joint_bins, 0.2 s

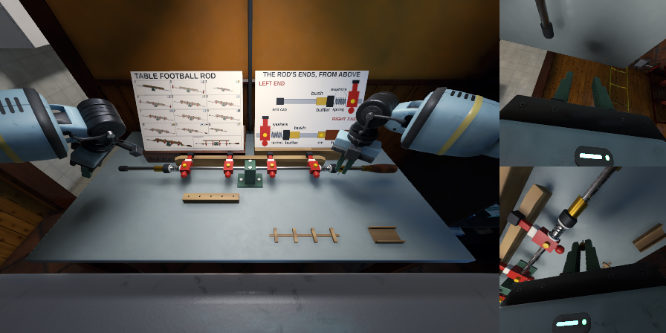R joints 109 52 -103 96 -86 82 76, 489 -305 1026, 1 0 -100, -54 -84 -1, 11. L joints 123 56 -123 104 -110 102 -46, 451 468 1069, 1 64 -77, -100 0 -1, 36. Torso joints 504. Base. Head 0 46. Camera 112 0 1430, 69 0 -72, 0 -100 0

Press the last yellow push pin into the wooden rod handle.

131 137 127 109 131 130 112 0 129 129 128 129 128 129 128 84 127 128 128 128 128 128
